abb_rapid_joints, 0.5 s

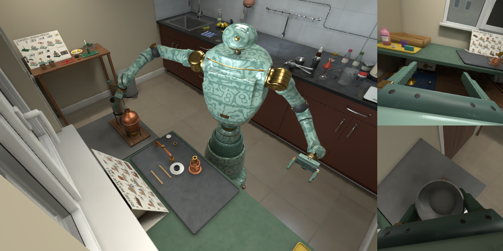R joints 65 97 -81 86 83 -58 -104, 364 -725 199, 27 -42 -87, -84 -54 0, 86. L joints -33 28 31 81 -49 67 -142, 289 497 86, 95 -31 -7, -31 -95 -5, 110. Torso joints 358. Base. Camera 1118 285 1058, -63 -36 -69, -48 88 -2
T_ROB_R: MoveAbsJ [64.7,96.8,-81.5,85.9,83.0,-58.0,-103.7], vmax, fine, tool0;
T_ROB_R: g_MoveTo 86.1;
T_ROB_L: MoveAbsJ [-33.1,27.5,31.0,80.5,-48.6,66.8,-141.6], vmax, fine, tool0;
T_ROB_L: g_MoveTo 110.0;
Set_torso [357.9];
Set_base [0.0,0.0,0.0];

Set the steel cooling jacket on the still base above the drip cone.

T_ROB_R: MoveAbsJ [63.0,95.5,-83.0,84.7,81.0,-54.7,-102.9], vmax, fine, tool0;
T_ROB_R: g_MoveTo 78.1;
Set_base [0.1,0.0,0.0];
